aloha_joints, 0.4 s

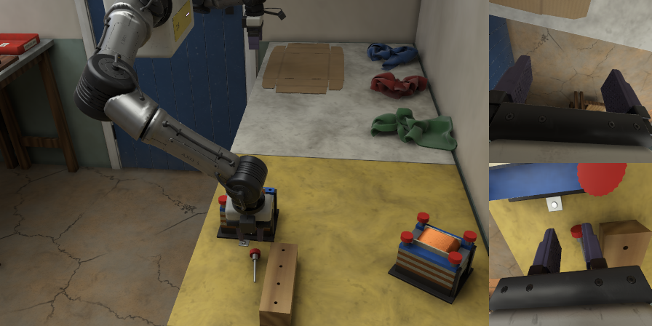R joints 42 85 -76 85 104 -59 80, 359 -599 69, -1 22 -97, 100 3 -1, 31. L joints -18 62 8 144 64 -104 44, 263 364 179, 0 0 -100, 0 -100 0, 94. Torso joints 401. Base. Camera 488 -1437 793, -13 83 -54, 99 13 -4
[-0.323, 1.079, 0.138, 2.515, 1.119, -1.820, 0.773, 1.00, 0.741, 1.479, -1.320, 1.476, 1.817, -1.022, 1.392, 0.33, 0.401, 0.000, 0.000, 0.000]

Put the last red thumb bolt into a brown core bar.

[-0.322, 1.080, 0.138, 2.514, 1.120, -1.820, 0.772, 1.00, 0.729, 1.418, -1.316, 1.370, 1.852, -1.040, 1.253, 0.33, 0.401, 0.000, 0.000, 0.000]
